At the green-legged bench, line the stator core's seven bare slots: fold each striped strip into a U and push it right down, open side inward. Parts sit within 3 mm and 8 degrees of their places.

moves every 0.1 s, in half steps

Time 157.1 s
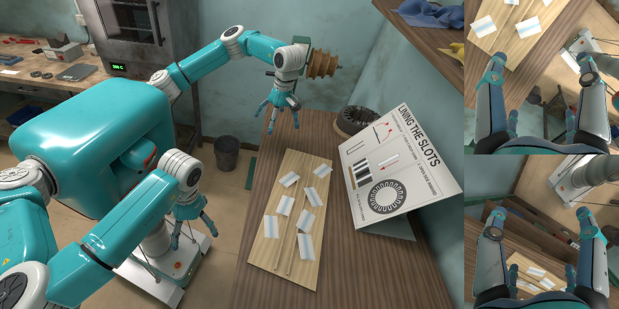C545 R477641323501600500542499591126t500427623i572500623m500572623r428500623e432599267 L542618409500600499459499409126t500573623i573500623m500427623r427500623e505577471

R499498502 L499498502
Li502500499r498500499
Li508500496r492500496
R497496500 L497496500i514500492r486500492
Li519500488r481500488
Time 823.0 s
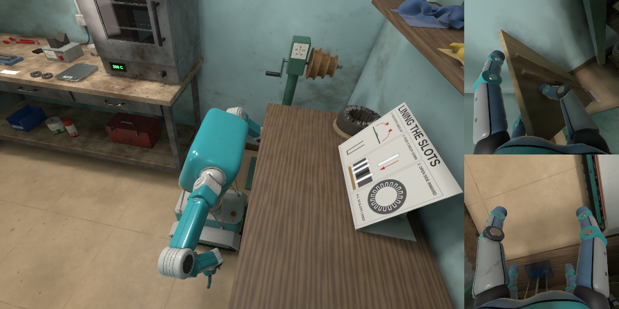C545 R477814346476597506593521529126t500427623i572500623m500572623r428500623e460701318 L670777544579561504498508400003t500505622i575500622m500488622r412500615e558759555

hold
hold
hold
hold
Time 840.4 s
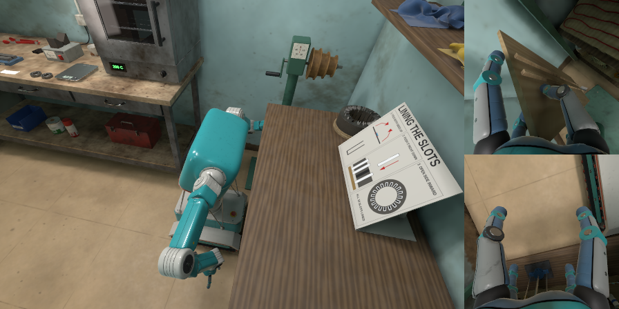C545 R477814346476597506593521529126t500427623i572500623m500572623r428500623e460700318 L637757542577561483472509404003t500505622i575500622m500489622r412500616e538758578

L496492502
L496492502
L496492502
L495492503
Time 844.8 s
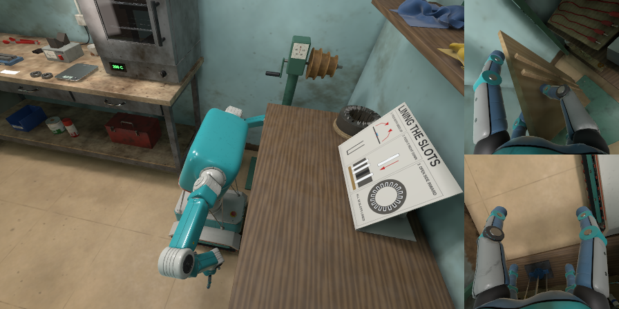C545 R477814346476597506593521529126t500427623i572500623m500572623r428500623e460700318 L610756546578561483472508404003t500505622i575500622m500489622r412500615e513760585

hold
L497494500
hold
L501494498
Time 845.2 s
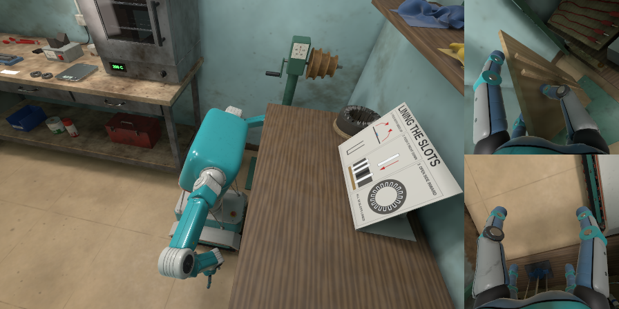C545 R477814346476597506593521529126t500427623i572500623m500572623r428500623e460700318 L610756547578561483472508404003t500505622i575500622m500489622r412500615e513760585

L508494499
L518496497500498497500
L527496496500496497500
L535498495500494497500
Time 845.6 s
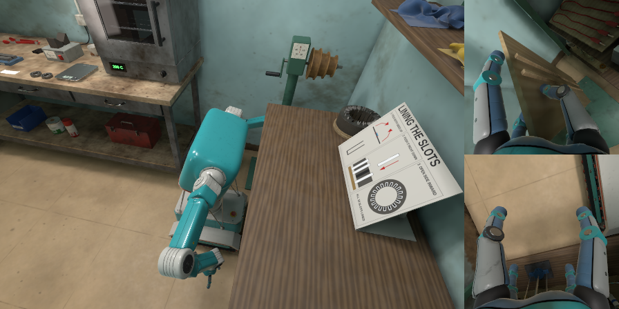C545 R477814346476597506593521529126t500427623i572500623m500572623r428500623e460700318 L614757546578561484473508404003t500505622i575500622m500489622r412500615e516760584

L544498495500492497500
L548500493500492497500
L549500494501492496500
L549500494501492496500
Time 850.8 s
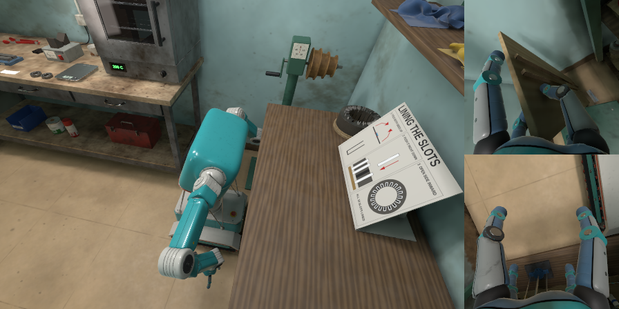C545 R477814346476597506593521529126t500427623i572500623m500572623r428500623e460700318 L660774544579561510506509401003t500505623i575500622m500489622r412500615e551763558

L497504500e498500506
L497504497
L497504500
L497500497
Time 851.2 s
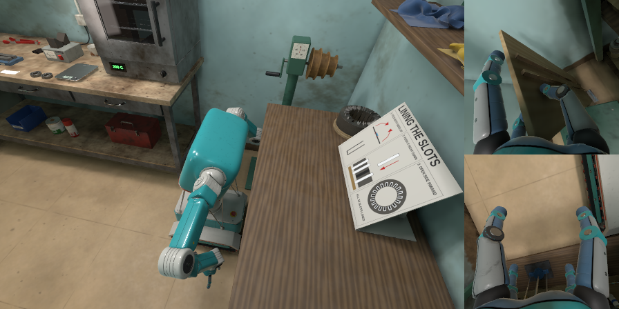C545 R477814346476597506593521529126t500427623i572500623m500572623r428500623e460700318 L660776544579561510506508401003t500505623i575500622m500489622r412500615e550763559

L498496496
L499494492t500477482m500534469
L498492490
L498488490
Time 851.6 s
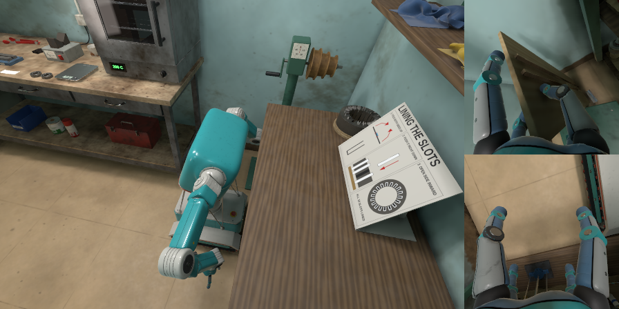C545 R477814346476597506593521529126t500427623i572500623m500572623r428500623e460700318 L660777543579561510506509401003t500505623i575500622m500489622r412500615e550763558

L497486487
L497486487
L497486487
L498486490
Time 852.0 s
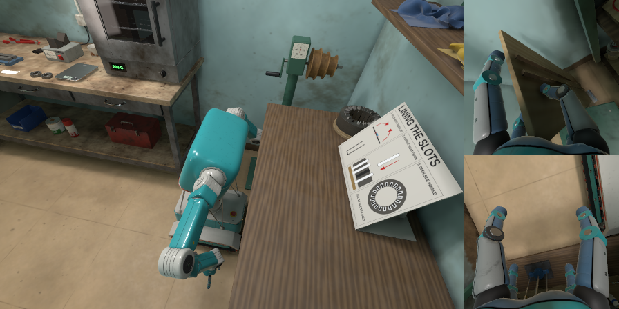C545 R477814346476597506593521529126t500427623i572500623m500572623r428500623e460700318 L660776540579561509505508401003t500505622i575500622m500488622r412500615e551763556

L499484489
L499484489
L499484489
hold
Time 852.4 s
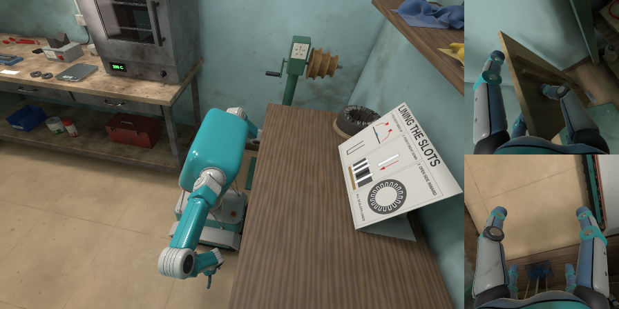C545 R477814346476597506593521529126t500427623i572500623m500572623r428500623e460700318 L660774538579561510505509401003t500505622i575500622m500488622r412500615e552763555

L497492497
hold
hold
L497496500
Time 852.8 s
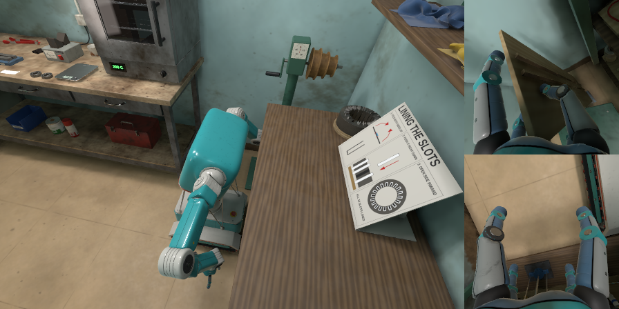C545 R477814346476597506593521529126t500427623i572500623m500572623r428500623e460700318 L660774538579561509505508401003t500505622i575500622m500488622r412500615e552763555

L497498500
L497502500
L497500500
L498498499
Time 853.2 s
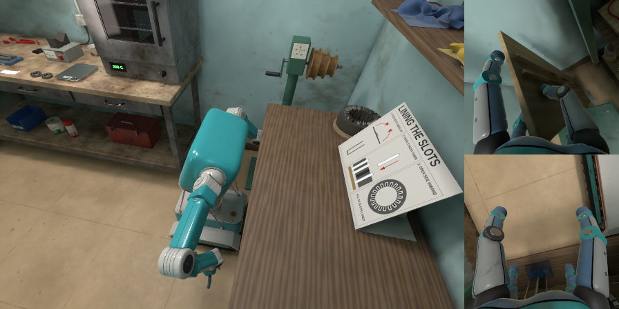C545 R477814346476597506593521529126t500427623i572500623m500572623r428500623e460700318 L660776538579561510505509401003t500505622i575500622m500488622r412500615e552764555

L498494496
L499492494
L498490493
L498490493
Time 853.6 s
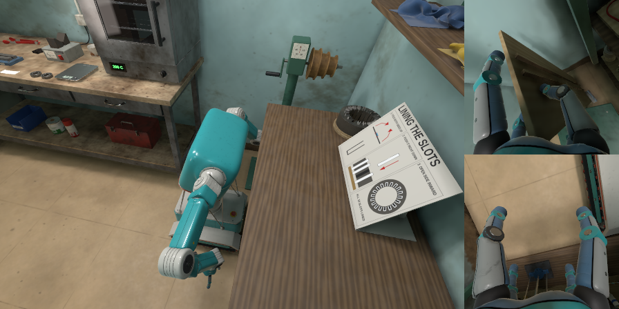C545 R477814346476597506593521529126t500427623i572500623m500572623r428500623e460700318 L660776537579561509505508401003t500505622i575500622m500488622r412500615e552764554

L498488496
L498484496
L497482495
L498484493
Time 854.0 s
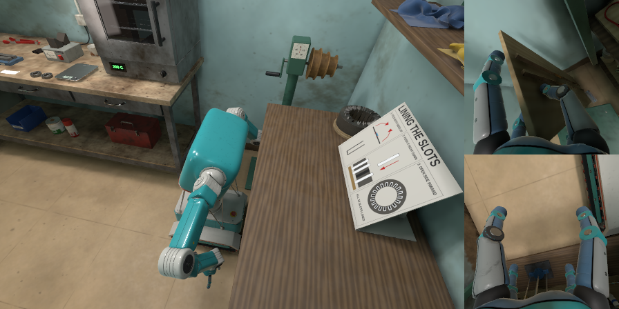C545 R477814346476597506593521529126t500427623i572500623m500572623r428500623e460700318 L660774536579561510505509401003t500505622i575500622m500488622r412500615e552764553

L499486492
L498486490
L498486490
L498490490
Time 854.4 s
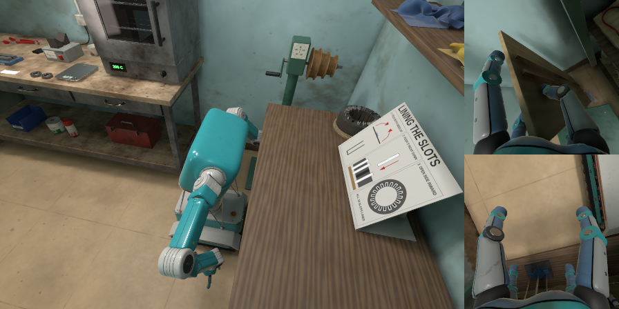C545 R477814346476597506593521529126t500427623i572500623m500572623r428500623e460700318 L660773534579561510505509401003t500505622i575500622m500488622r412500615e553763552

L498492490
L498492493
L498492493
hold
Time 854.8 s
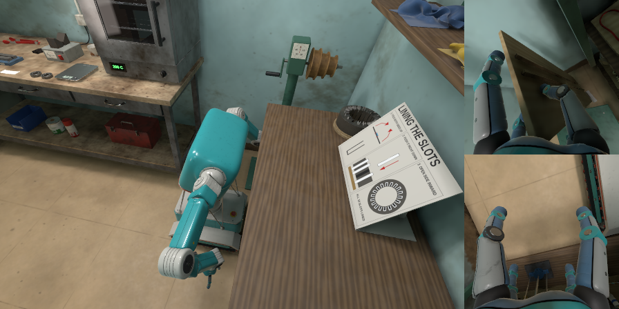C545 R477814346476597506593521529126t500427623i572500623m500572623r428500623e460700318 L660773532579561509505508401003t500505622i575500622m500488622r412500615e553764551

hold
hold
L497492500501502498500
L498492499501506498500
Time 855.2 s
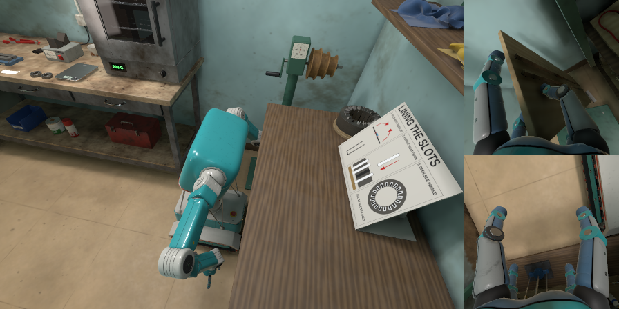C545 R477814346476597506593521529126t500427623i572500623m500572623r428500623e460700318 L660773532579561509505509400003t500505622i575500622m500488622r412500615e553763551

L497492497501508496500
L497494497501506496500
L497492497500506497500
L497492497500506497500
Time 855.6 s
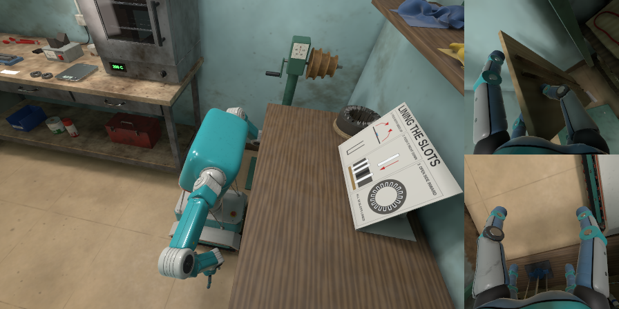C545 R477814346476597506593521529126t500427623i572500623m500572623r428500623e460700318 L660773531579561505500509400003t500505622i575500622m500488622r412500615e553763553

L497492497500506497500
L498494499501506498500
L497494500501504498500
hold
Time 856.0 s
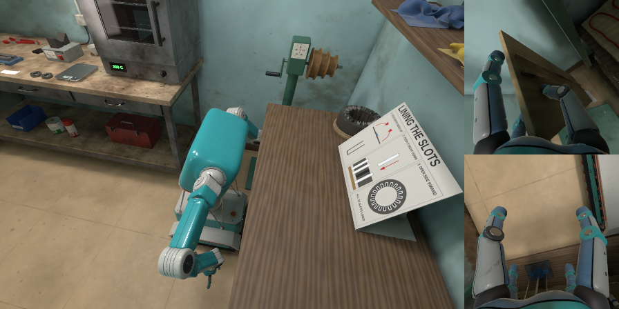C545 R477814346476597506593521529126t500427623i572500623m500572623r428500623e460700318 L660773531579561502496509400003t500505622i575500622m500488622r412500615e553763554

hold
hold
L500492503
L499494507500498497500
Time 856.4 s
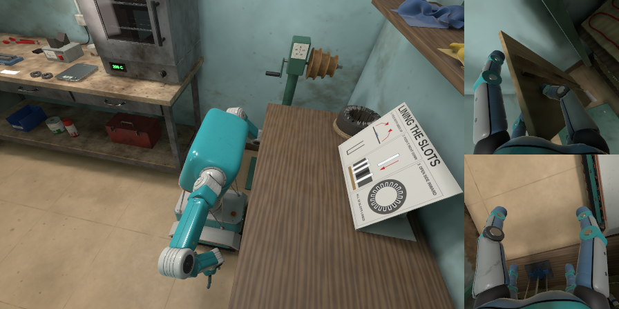C545 R477814346476597506593521529126t500427623i572500623m500572623r428500623e460700318 L660773531579561502496509400003t500505622i575500622m500488622r412500615e553763554

L500494510500496497500
L501496508e501498506
L501498506501498496500e501498506
L497502503501498496500
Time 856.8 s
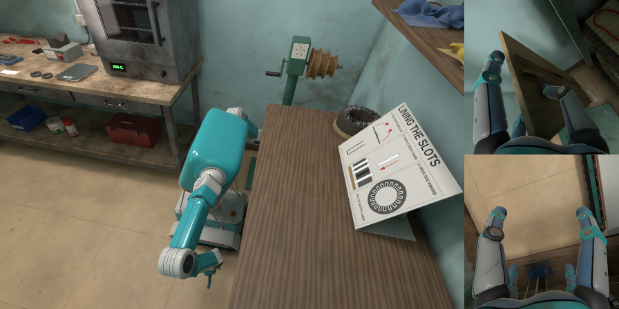C545 R477814346476597506593521529126t500427623i572500623m500572623r428500623e460700318 L660774533579561504498509400003t500505622i575500622m500488622r411500615e553763555

L496504502
L499504502
L498502499
L495498496
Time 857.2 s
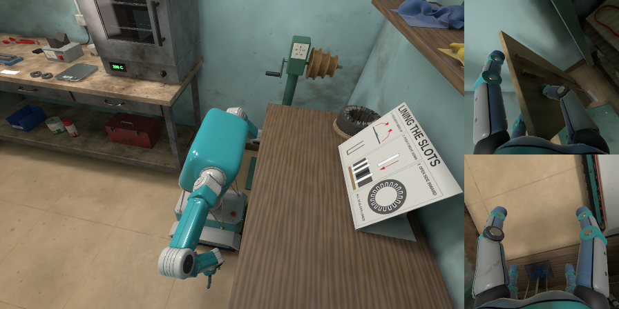C545 R477814346476597506593521529126t500427623i572500623m500572623r428500623e460700318 L660776533579561504499509400003t500505622i575500622m500488622r411500615e552763555

L494496495500504497500
L492494494500506497500
L492492494501506498500
L494490492501506498500
